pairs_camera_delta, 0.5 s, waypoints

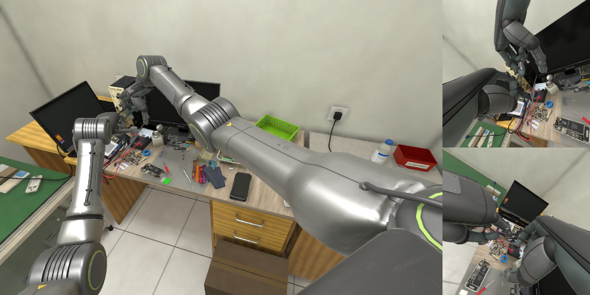R -326 -115 862, -1 74 67, -88 -32 35, 35, tips 18 19 148, 18 92 149, 7 52 88, -12 48 79, -25 47 71. L -377 -36 823, -11 48 87, 29 85 -44, 0, tips 39 -93 112, 35 -130 145, 6 -48 76, -12 -45 70, -26 -44 65. Camera 1537, 0 -74 -67

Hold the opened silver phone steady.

R: position x=-1 y=+17 z=+15 grip=+1 thumb thumb_x=+0 thumb_y=+0 thumb_z=+0 middle middle_x=+1 middle_y=+0 middle_z=+0 ring ring_x=+0 ring_y=+1 ring_z=+0 little little_x=+0 little_y=+0 little_z=+0 | L: position x=+0 y=+16 z=+15 thumb thumb_x=+0 thumb_y=+0 thumb_z=+0 index index_x=+0 index_y=+0 index_z=+0 middle middle_x=+0 middle_y=+0 middle_z=-1 ring ring_x=+0 ring_y=-1 ring_z=+0 little little_x=+0 little_y=+0 little_z=+0
